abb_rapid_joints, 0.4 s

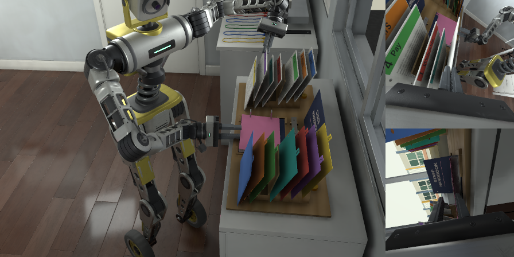R joints 57 14 -120 105 -52 -64 20, 367 121 920, 70 71 -5, 2 -9 -100, 28. L joints 111 126 -97 109 -52 95 -52, 225 439 1084, 28 -67 -69, -74 -61 29, 3. Torso joints 468. Base. Camera 1175 -779 1894, -60 51 -62, 67 74 -5
T_ROB_R: MoveAbsJ [57.3,14.4,-119.9,104.8,-52.4,-63.9,19.6], vmax, fine, tool0;
T_ROB_R: g_MoveTo 27.5;
T_ROB_L: MoveAbsJ [111.0,125.6,-96.9,108.7,-52.0,95.4,-52.4], vmax, fine, tool0;
T_ROB_L: g_MoveTo 3.1;
Set_torso [467.9];
Set_base [0.0,0.0,0.0];

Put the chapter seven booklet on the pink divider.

T_ROB_R: MoveAbsJ [61.1,19.9,-119.2,114.4,-52.0,-66.3,16.8], vmax, fine, tool0;
T_ROB_R: g_MoveTo 30.1;
T_ROB_L: MoveAbsJ [112.6,114.3,-88.2,110.6,-48.1,93.0,-37.6], vmax, fine, tool0;
T_ROB_L: g_MoveTo 0.0;
